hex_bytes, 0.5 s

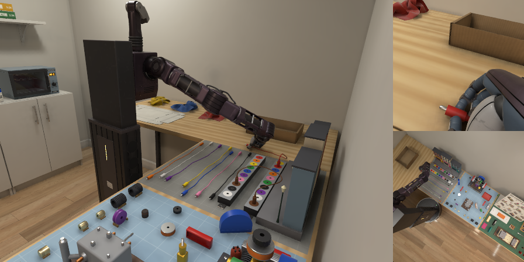R 278 487 1100, -44 85 28, 54 0 84, 1, tips 15 29 90, 16 49 91, 6 37 56, -8 34 51, -17 33 46. Base. Camera 490, 1 35 94, 100 -3 0

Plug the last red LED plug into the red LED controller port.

86080475E800800800FFF80080080080080080080080D7E47F580B7E97FD8137E3800800800
